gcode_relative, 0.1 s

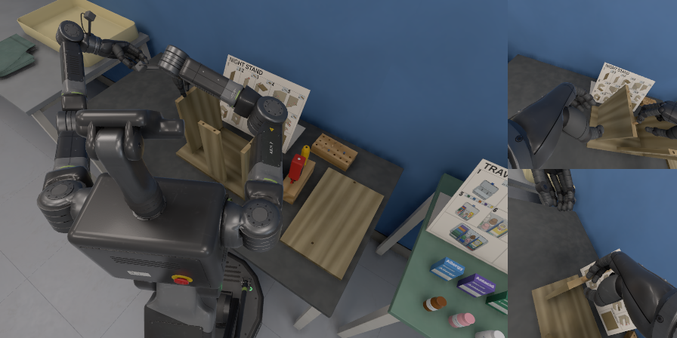R 542 96 358, 2 1 -100, 98 18 2, 16, tips 15 31 124, 24 64 125, 6 62 125, -10 40 66, -21 39 59. L 618 270 396, -29 -76 -58, -95 17 25, 44, tips 15 -17 124, 21 -77 126, 4 -76 125, -13 -77 122, -28 -79 109. Base. Camera -238 -235 1050, 56 6 -83, 11 -99 0

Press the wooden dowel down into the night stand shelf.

T1 G91 G1 X0.1 Y-0.1 Z-7.9 A0.0 B0.0 C0.0 S16.1
